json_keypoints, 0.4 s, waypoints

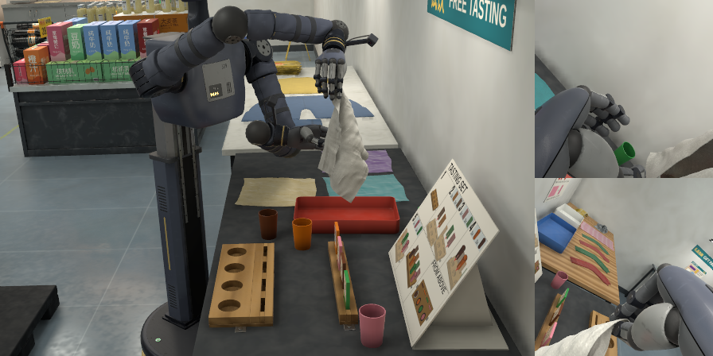R 599 -60 413, 21 -37 -90, 45 -78 43, 0, tips 15 40 125, 22 48 125, 4 48 126, -12 47 121, -28 49 109. L 536 20 254, 98 -5 -17, -5 -100 0, 51, tips 15 -14 124, 21 -80 126, 4 -80 125, -13 -80 122, -27 -82 109. Base. Camera 1505 -1403 785, -61 71 -35, 77 64 -4
{"right": {"points": [573.6, -15.1, 521.7, 594.8, -51.9, 409.0, 603.8, -67.5, 417.6], "thumb": [14.8, 39.8, 125.2], "index": [21.6, 48.5, 125.0], "middle": [4.1, 48.4, 126.4], "ring": [-12.4, 46.7, 121.3], "little": [-27.8, 49.1, 108.7]}, "left": {"points": [417.6, 26.5, 274.6, 533.8, -14.8, 253.7, 537.5, 55.6, 253.8], "thumb": [15.1, -14.2, 124.3], "index": [20.9, -79.7, 125.6], "middle": [3.9, -79.7, 125.4], "ring": [-12.9, -79.8, 121.8], "little": [-27.5, -81.9, 109.3]}, "base": [0.0, 0.0, 0.000]}

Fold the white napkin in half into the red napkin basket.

{"right": {"points": [573.6, -15.1, 521.5, 594.8, -51.9, 408.9, 603.9, -67.5, 417.4], "thumb": [17.2, 61.3, 116.6], "index": [20.0, 38.6, 120.9], "middle": [4.6, 42.0, 122.8], "little": [-27.8, 49.5, 109.2]}, "left": {"points": [422.2, 2.7, 274.3, 538.3, -38.9, 253.1, 542.1, 31.8, 253.3], "thumb": [14.4, -14.0, 124.7], "index": [20.9, -79.6, 125.6], "middle": [3.9, -79.5, 125.4], "ring": [-12.9, -79.7, 121.8], "little": [-27.5, -82.0, 109.6]}, "base": [0.3, 0.0, 0.000]}
